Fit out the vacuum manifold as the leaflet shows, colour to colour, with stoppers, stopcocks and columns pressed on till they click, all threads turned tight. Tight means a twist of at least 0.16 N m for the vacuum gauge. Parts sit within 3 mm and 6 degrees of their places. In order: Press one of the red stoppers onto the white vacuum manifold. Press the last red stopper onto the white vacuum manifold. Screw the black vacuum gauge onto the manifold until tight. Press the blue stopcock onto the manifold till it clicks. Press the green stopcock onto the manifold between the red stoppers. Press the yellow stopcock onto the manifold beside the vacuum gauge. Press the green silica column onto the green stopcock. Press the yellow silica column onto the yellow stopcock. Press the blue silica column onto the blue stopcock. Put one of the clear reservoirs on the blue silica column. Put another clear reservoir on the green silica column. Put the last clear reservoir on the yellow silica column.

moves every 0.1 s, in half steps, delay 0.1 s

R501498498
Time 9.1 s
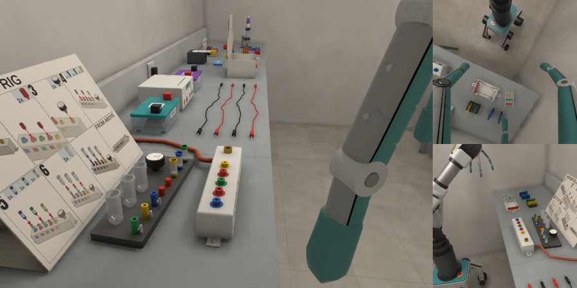C525 R540522283500600500483500401175t500404700i583548700m417548700e559466371

R494498511500502500500t500506500i495497500m505497500
R481500533500506500500t500512500i490494500m510494500
R463502563500508500500t500511500i490494500m510494500
R446502590500512500500t500511500i491495500m509495500
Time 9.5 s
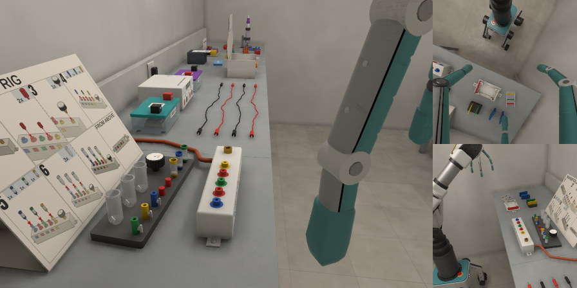C525 R538522285500600500481500402159t500414700i575543700m425543700e559466372

R433502610500512500500t500511500i490495500m510495500e488514592
R427502621500514500500t500511500i491495500m509495500
R427502623500514500500t500511500i491495500m509495500
R426504625502514501500t500511500i491494500m509494500
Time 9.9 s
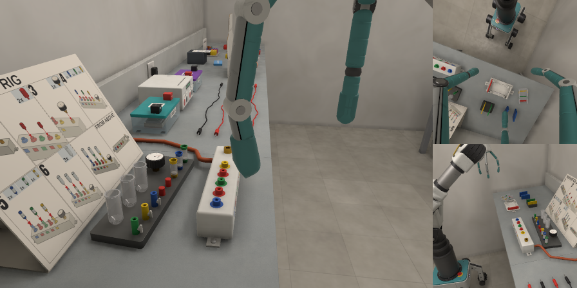C525 R527522302500600499475499403132t500428700i563536700m437536700e557468386

R426504625502514501500t500511500i491494500m509494500e499522588
R425504627502514501500t500511500i490494500m510494500e501522582
R426502625503516500500t500511500i490495500m510495500e504524578
R424502624502516501500t500511500i490495500m510495500e501528570
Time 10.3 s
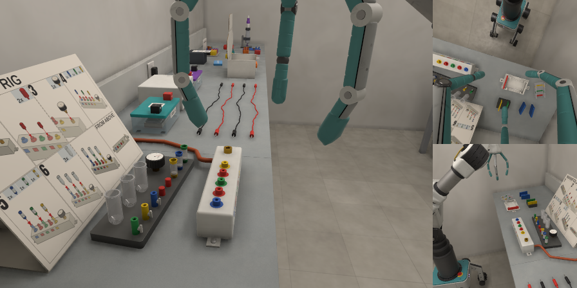C525 R515523323500600499467499406102t500444700i550529700m450529700e556472401

R424504624502514501500t500512500i490494500m510494500e501526562
R424504624500514500500t500512500i490494500m510494500e507522559
R424504624500514500500t500512500i490494500m510494500e515504548
R424502624502514501500t500512500i489494500m511494500e516502541
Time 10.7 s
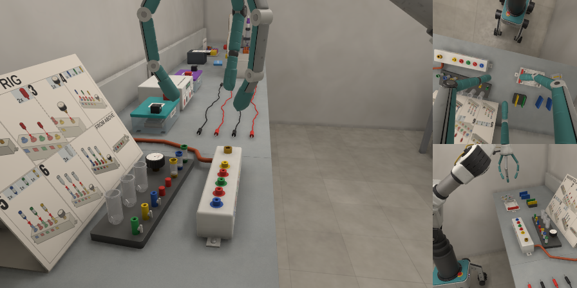C525 R503524343500600499460499409071t500460700i537522700m463522700e557475412

R424500624502514501500t500513500i489494500m511494500e510510536
R426502625502514501500t500513500i489494500m511494500e499518530
R423502625502514501500t500512500i489493500m511493500
R425504627502516501500t500506500i490494500m510494500
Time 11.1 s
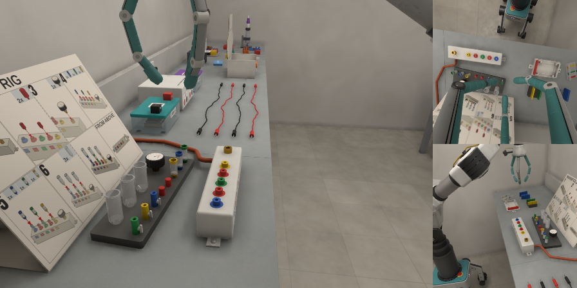C525 R490524363501600499453500412038t500477700i523514700m477514700e559476418

R424502624502516501500t500504500i495497500m505497500
R426502622502514501500t500505498i495497498m505497498
R431502612502514501500t500501500i499499500m501499500
R445502594502512501500e484514485
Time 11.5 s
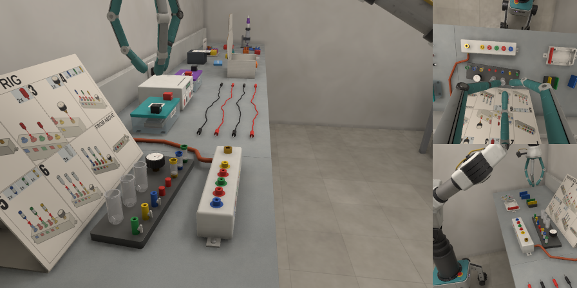C525 R477525385500600499445499417020t500484699i514508699m486508699e557482420

R463500565502510501500e485510483
R480498535
hold
hold
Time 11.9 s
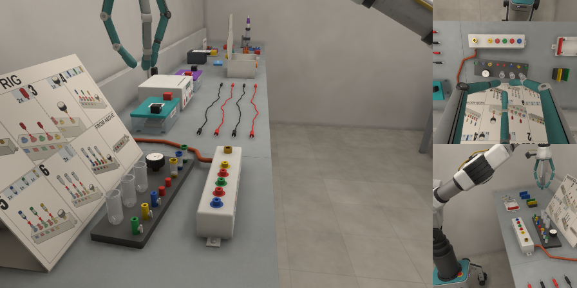C525 R472526394500600499441499419022t500483700i515508700m485508700e556482419

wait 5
R504496495
hold
hold
R497508500500502500500
R489524507500504500500
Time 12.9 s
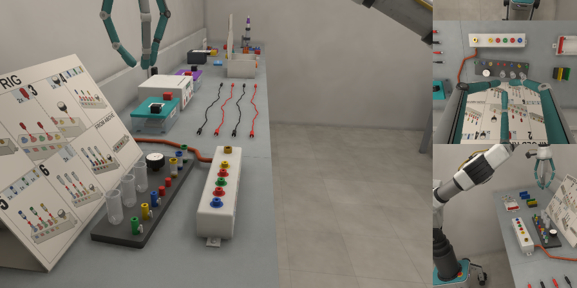C525 R472525394500600499441500419022t500483700i515508700m485508700e556482419

R476548517500508500500
R464568525500510500500
R457584532500510500500
R453590534502510501500e469550488
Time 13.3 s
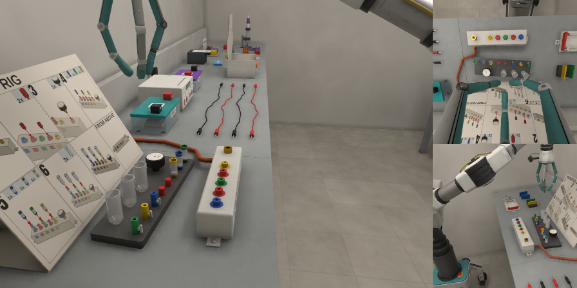C525 R468531396500600499439500421022t500483700i515508700m485508700e554486419

R459580529502510501500e473544486
R468562523502508501500e478536485
R482538513
hold
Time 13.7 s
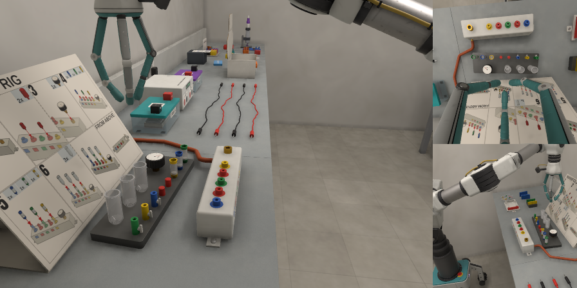C525 R461545401500600499434500425022t500483700i515508700m485508700e550492418

hold
hold
hold
R512512497500502500500
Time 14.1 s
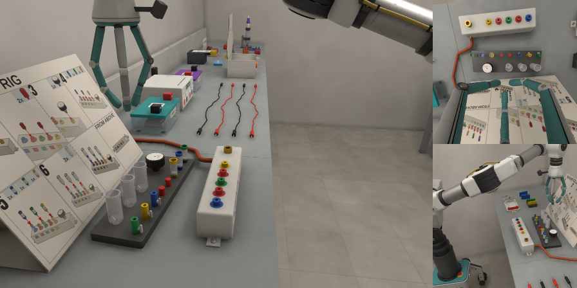C525 R460547402500600500434500425022t500483700i515508700m485508700e550494417

R527530496500504500500
R547560496500506500500
R564584497500508500500e537530591
R575602499500508500500e545536597
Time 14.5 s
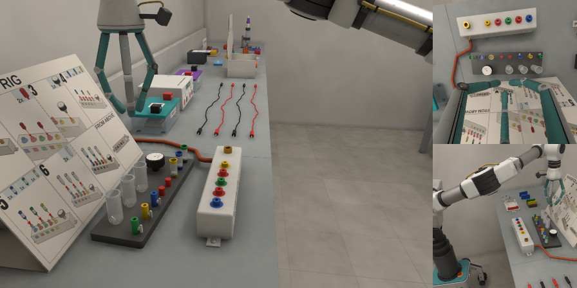C525 R462551402500600500432500426022t500483700i515508700m485508700e552495423

R579608497500508500500e546538590
R572596496500508500500e539534572
R558578495
R538548494
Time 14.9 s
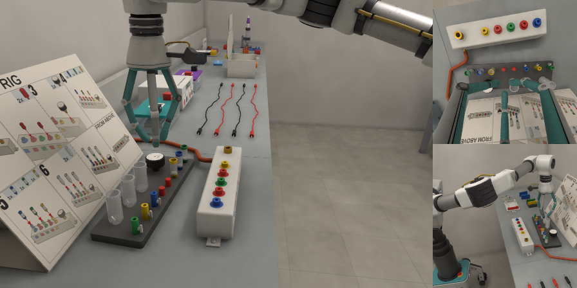C525 R474568402500600501429500429022t500483700i515508700m485508700e559500438

R521524496
R510508497498502499500
hold
R502498497
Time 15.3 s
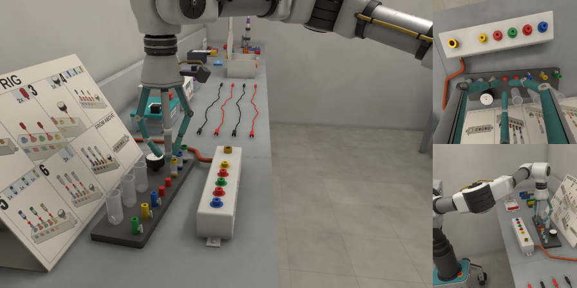C525 R478574402500600500428500430022t500483700i515508700m485508700e562502442

hold
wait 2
R501496498
R498496499
hold
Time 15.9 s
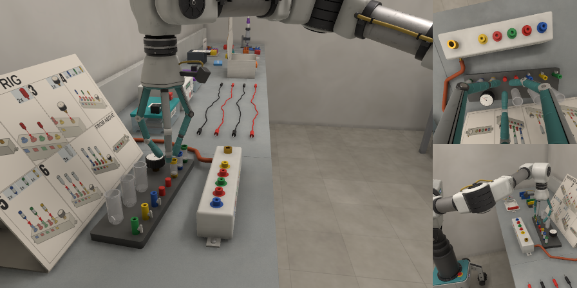C525 R478574402500600500428500431022t500483700i515508700m485508700e562502442

hold
hold
R502496497502500501500
hold
hold
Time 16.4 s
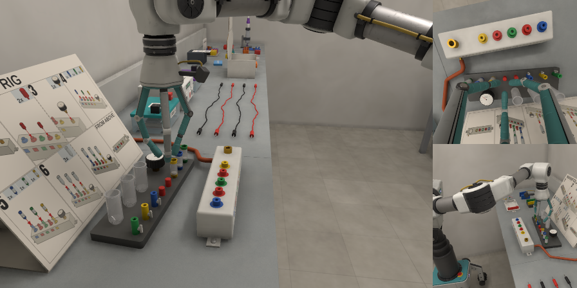C525 R478574402500600500428500431022t500483700i515508700m485508700e562502442

R503518500
R501538498
R501558498
R501562498
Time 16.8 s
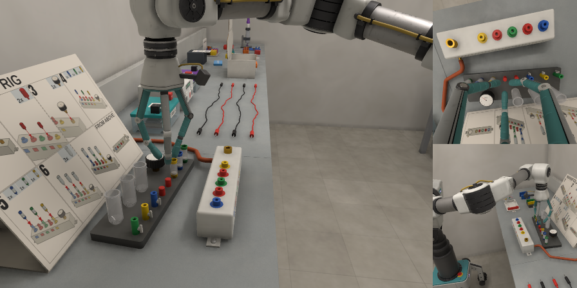C525 R478578402500600500428500431022t500483700i515508700m485508700e561505442

R502558497e495528503
R504548498e496520502
R502536497
R501526498
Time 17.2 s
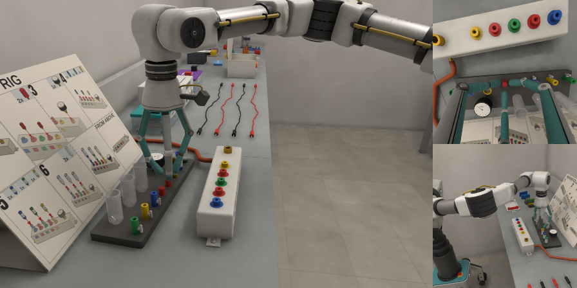C525 R478586402500600500428500431022t500483700i515508700m485508700e561508443

R501514498
hold
hold
hold
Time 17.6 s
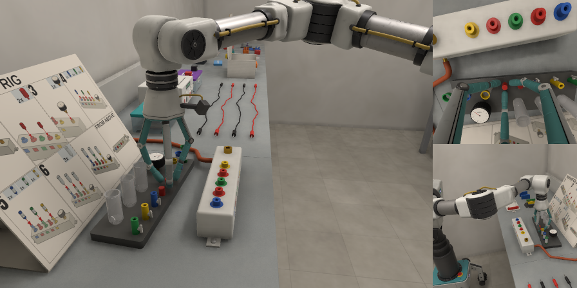C525 R478590402500600500428500431022t500483700i515508700m485508700e561509443

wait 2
R502498497t500506500i495497500m505497500
R502500497
R501498498t500506500i495497500m505497500
Rt500504498i495497498m505497498
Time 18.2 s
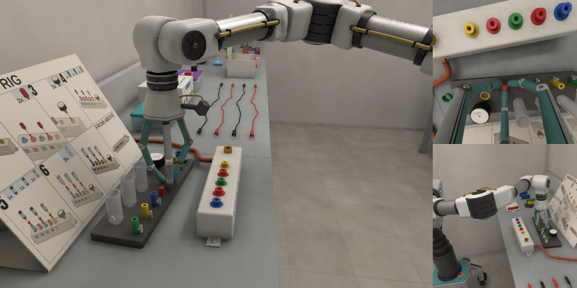C525 R478590402500600500428500431012t500488700i511506700m489506700e561509443

R501494498t500509496i488494495m512494495
R502490497t500513495i483491493m517491493
R502478497t500513495i483490492m518490492
R507464495i482489492m519489492
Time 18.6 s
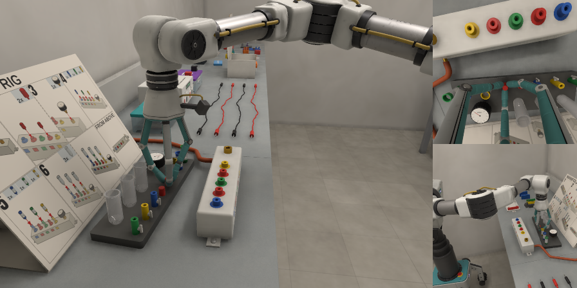C525 R478589402500600500428500431008t500491698i509505699m491505699e561509443

R520448485500496500500t500513496
R535436472500494500500i481490492
R557432454500490500500e520466511
R576432440500488500500e524460512
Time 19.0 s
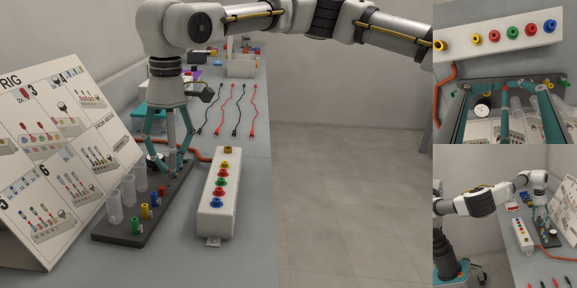C525 R481582400500600500429500429007t500491699i509505699m491505699e562506444

R587440429500486500500
R595450425501484498500
R595466425500486497500
R588482432500486497500t500512495i482490492m518490492
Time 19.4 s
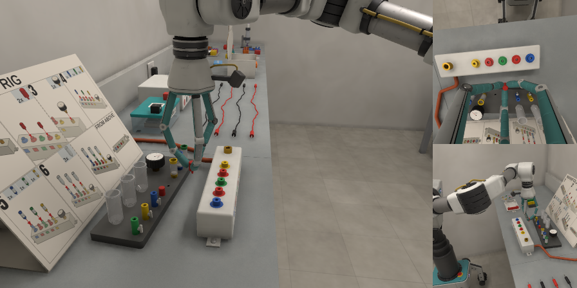C525 R496572388499600501436500424007t500491699i509505699m491505699e567499447

R569498445498486499500
R548510462500488500500e505498504
R527512478e503504505
Ri481489492m519489492e500500500
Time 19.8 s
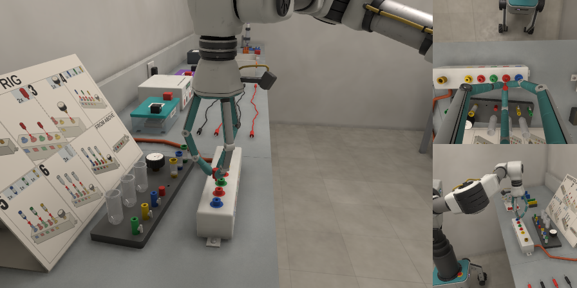C525 R505573381499600500440500420007t500491698i509505699m491505699e569498447

R507502495498498499500
hold
hold
hold
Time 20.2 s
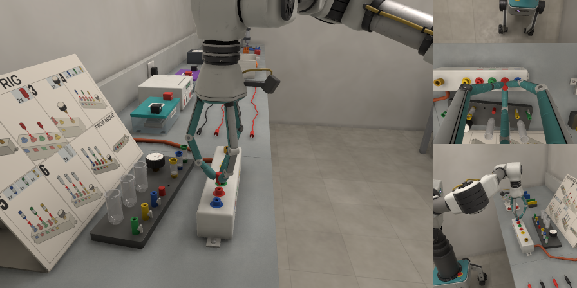C525 R506574380500600500441500419007t500491698i509505699m491505699e569498448

R502500497
R501504498
R501508498
R501510498
R502510497
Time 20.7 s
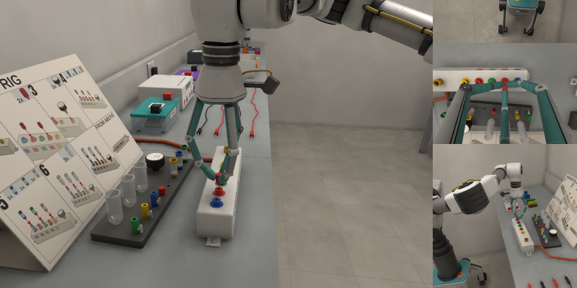C525 R506574380500600500441500419007t500491698i509505699m491505699e569499448

R502510497
hold
hold
hold
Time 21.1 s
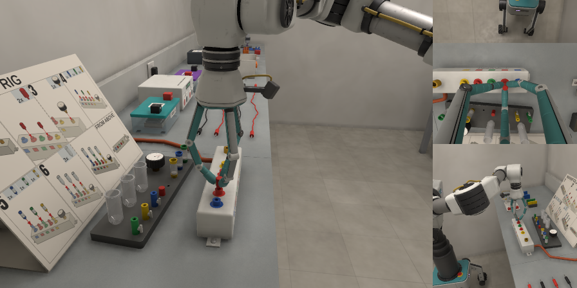C525 R506576380500600500441500419007t500491698i509505699m491505699e569499448

hold
Rt500512496i481490491m520490491
hold
R501500498
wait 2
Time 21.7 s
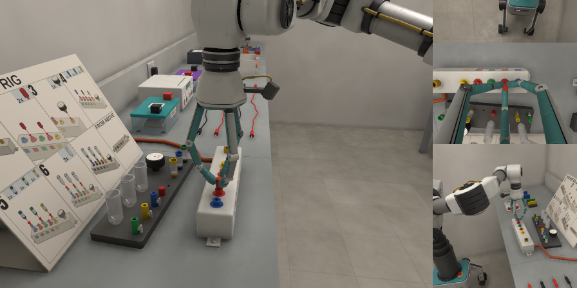C525 R506576380500600500441500419007t500491698i509505699m491505699e569500448

R502502497t500517494i475487488m526486487
R502504497t500518493i473486487m527485486
R502510497m528485486
R502514497t500518493i473485486
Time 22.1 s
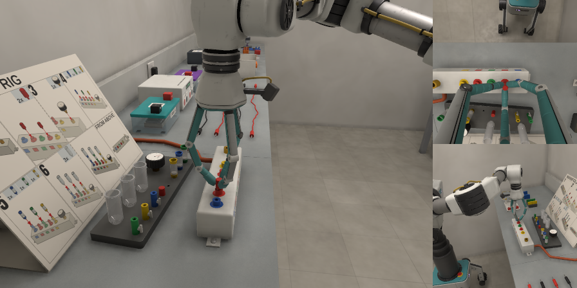C525 R506577380500600500441500419007t500491698i509505699m491505699e568500448

R502516497
R501522498
R501528498
R502530497i473487488
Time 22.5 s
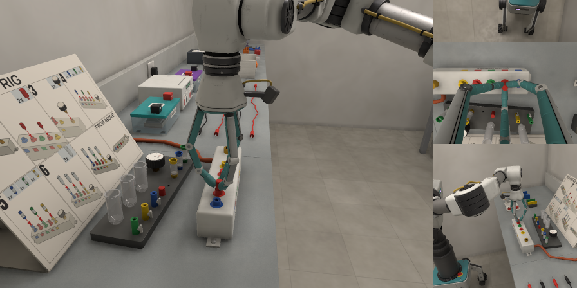C525 R506578380499600500441499419006t500491698i509504698m491504698e568501448

R502536497501500498500t500520492i474486488m526486488
R504538498
R504528498
R503516500
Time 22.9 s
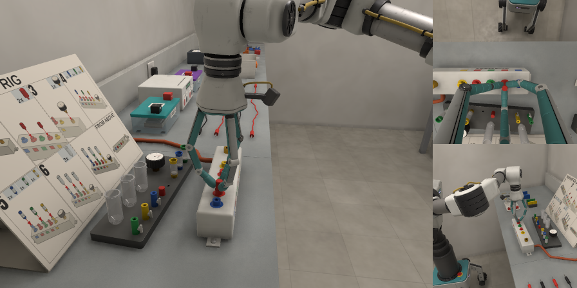C525 R506579380498600500441499419006t500491698i509504698m491504698e568501448

R504506498
hold
hold
hold
